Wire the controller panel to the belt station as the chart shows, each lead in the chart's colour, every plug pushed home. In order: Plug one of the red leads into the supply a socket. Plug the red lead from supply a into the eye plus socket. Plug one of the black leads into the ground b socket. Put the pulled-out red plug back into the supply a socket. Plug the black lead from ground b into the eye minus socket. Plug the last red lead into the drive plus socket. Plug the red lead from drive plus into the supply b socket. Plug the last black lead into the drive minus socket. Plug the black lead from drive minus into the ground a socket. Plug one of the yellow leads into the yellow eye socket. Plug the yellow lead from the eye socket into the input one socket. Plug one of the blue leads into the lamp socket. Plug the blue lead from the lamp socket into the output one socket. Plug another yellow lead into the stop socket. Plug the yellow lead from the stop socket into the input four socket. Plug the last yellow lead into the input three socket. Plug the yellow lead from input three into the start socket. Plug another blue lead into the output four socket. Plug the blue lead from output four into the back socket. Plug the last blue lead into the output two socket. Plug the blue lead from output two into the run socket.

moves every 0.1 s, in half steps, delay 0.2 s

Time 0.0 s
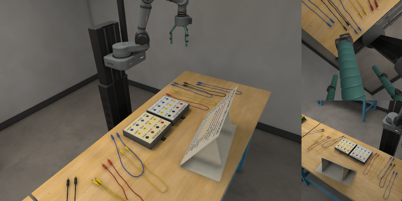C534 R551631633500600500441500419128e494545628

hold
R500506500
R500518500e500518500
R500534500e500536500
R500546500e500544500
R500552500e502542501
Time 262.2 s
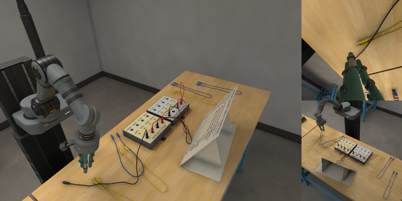C534 R414689399472596504591527469024e400580425

R469520470509492508500
R487508487502494504500
R498502496499498502500
hold
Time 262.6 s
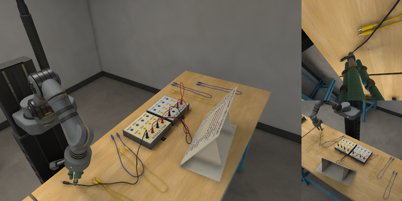C534 R407694391466594509591535478024e400586416

R500500500
R497500501
R488504504501500503500
R477510506502500508500
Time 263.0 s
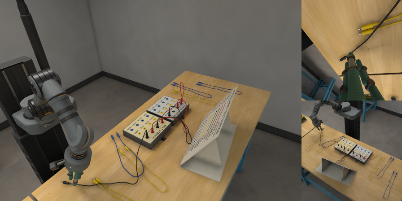C534 R407694392466594509591535478024e400586416

R466516509502500511500
R459518512502500511500
R458520513501500513500
R462520511502500511500
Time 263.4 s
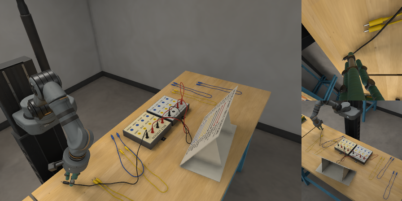C534 R400697393459591510588542478024e400587415

R476522508502500508500
R486522503
R493518503
R500510500
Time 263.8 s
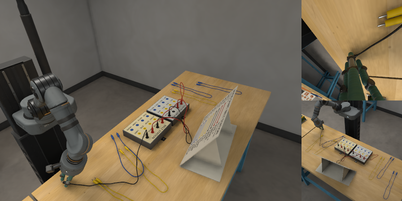C534 R394702395454588511585548479024e402590413

R501504498
hold
hold
R501504498500500500476
hold
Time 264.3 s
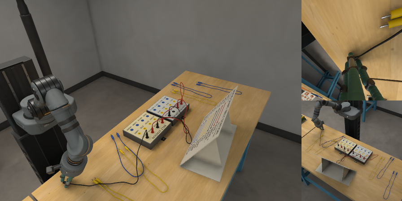C534 R393702395454588511585548479024e402591413

hold
R499504497
hold
hold
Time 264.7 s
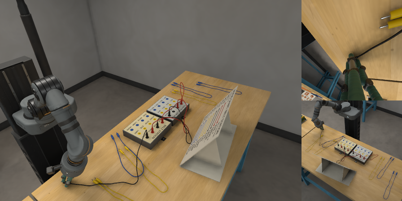C534 R394703395454588511585548479015e402591413

hold
hold
hold
hold
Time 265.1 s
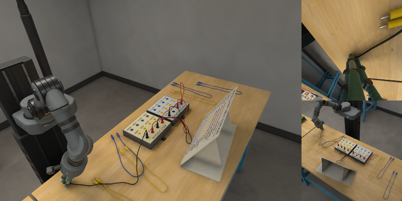C534 R394703395454588511585548479014e402591412

R498492499498502496500
R499480502495502492500
R505462508489504488500
R515452517487504484500
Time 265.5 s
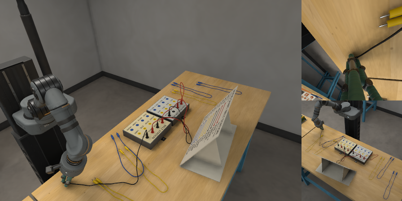C534 R393701395456589510586545477014e400588414

R535454537485504483500
R553460554485504483500e490454582
R566464564485504483500e495460588
R572466569486504481500
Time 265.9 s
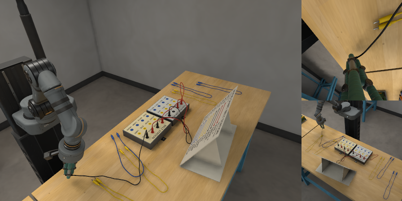C534 R401691403469595500591530470014e395576429

R573466571486504481500
R573466571488502482500
R575466572489502481500
R575468572487502480500
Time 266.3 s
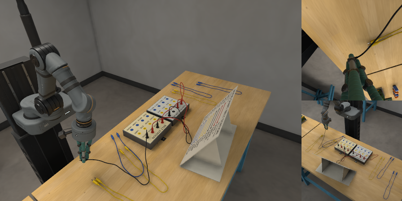C534 R416684418482598489593513465014e393570447

R573468571486502481500
R574466570488500482500
R576466571489500481500
R573468571489500481500
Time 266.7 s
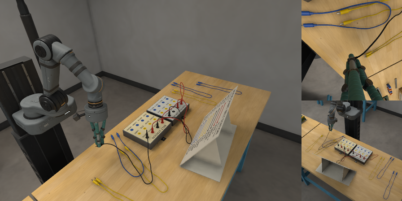C534 R433676433496598479593496463014e392567462

R573468571489500481500
R574468570489500481500
R576470571490500479500
R576474571490500479500
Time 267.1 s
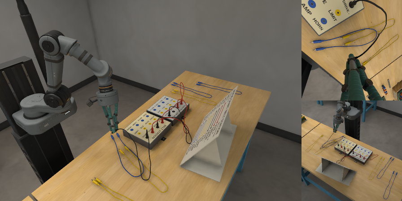C534 R449669449510595470591479464014e393567474

R575484572490500479500
R576492574491500477500
R579498573494498477500
R579500573494498477500
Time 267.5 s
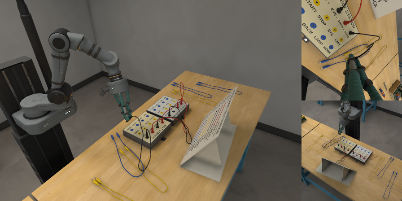C534 R466665465524590463586463466014e398569485

R579502573495500475500
R578502575495500475500
R578502575495500475500
R579502573495500475500
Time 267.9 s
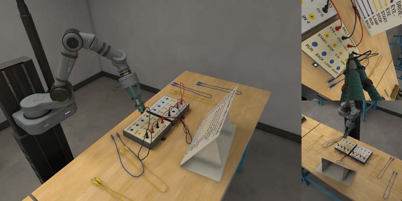C534 R484665481539582459578447468014e407573497

R581502574495500475500
R581502574495502475500
R579502573495502475500
R577506572495500475500
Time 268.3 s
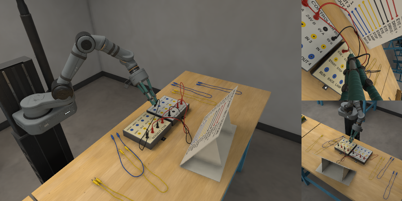C534 R501666497551573455567433469014e417582510

R570520565494500472500
R560536554494502472500
R541558536496502473500
R522574517496502473500
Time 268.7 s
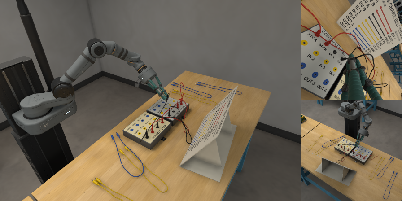C534 R516670512563560451553420470014e425597523

R514568500497502479500
R516552487497502486500
R518530483500502493500
R517512485
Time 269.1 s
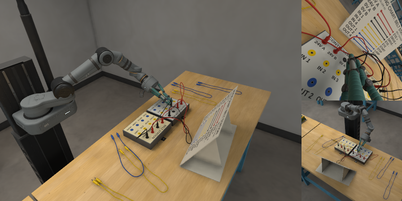C534 R521684513570548448539412472014e430610529

R509502489
hold
hold
hold
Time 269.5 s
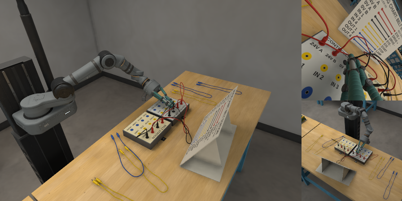C534 R523686511571548448538412471014e432612527

hold
R501502498501500503500
R501504498
R500508500
R500510500
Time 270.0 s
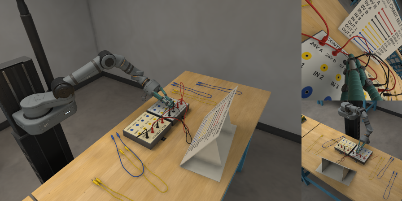C534 R523686511570549448539413471014e432612527

R500508500
R500508500
R500510500
hold
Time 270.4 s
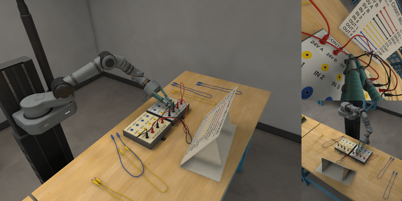C534 R523688511570549448539413471014e432614527

hold
hold
R498506499508500513500
R498506499515500521500
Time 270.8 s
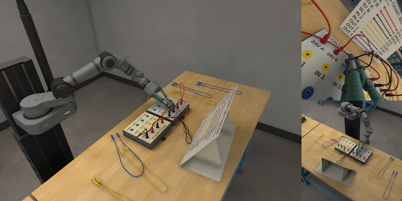C534 R523688511570548448539412471014e433614527

R499504497519500526500
R498502499520500525500
R498502499518500524500
R500502500516498523500
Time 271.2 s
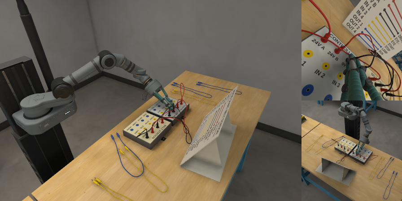C534 R523689511563561453549421463014e433610524

R500502500516500523500
R500504500515500521500
R500512500
R499520502499498497500
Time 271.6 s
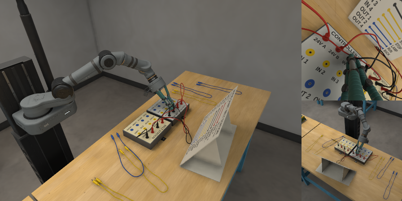C534 R523688511551578462562437453014e435609518

R498524503
R498524503
R500524500
R501516498
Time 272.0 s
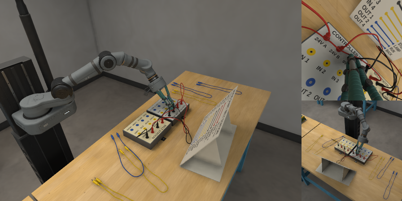C534 R523689511550578464563438453014e436610517

R500508500502500504500
R500500500
R498498499
R498496499
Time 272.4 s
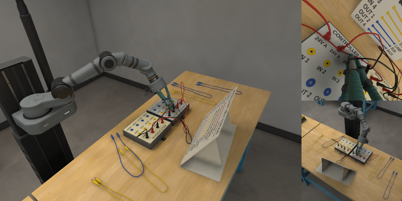C534 R523690511549580465564439453014e436610517

hold
hold
hold
hold
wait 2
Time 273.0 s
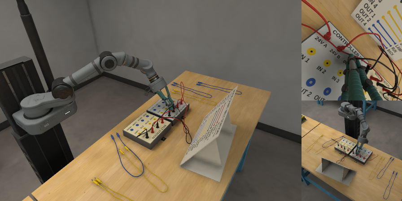C534 R523689511549580465564440452014e436610516

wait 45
R498496499500502500510
hold
hold
R501502503
